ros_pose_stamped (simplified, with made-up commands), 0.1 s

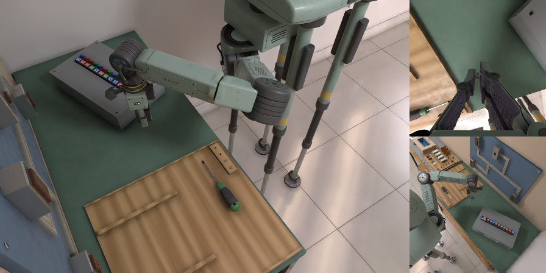R 601 22 135, -1 0 -100, -42 -91 0, 7. Base. Camera 792 679 923, -32 -51 -80, -84 54 -1
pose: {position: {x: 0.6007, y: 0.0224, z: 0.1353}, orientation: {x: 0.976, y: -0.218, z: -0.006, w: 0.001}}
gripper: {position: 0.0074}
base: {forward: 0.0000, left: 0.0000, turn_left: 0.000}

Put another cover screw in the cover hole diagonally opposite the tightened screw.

pose: {position: {x: 0.6348, y: -0.0245, z: 0.1353}, orientation: {x: 0.996, y: -0.088, z: 0.000, w: -0.001}}
gripper: {position: 0.0004}
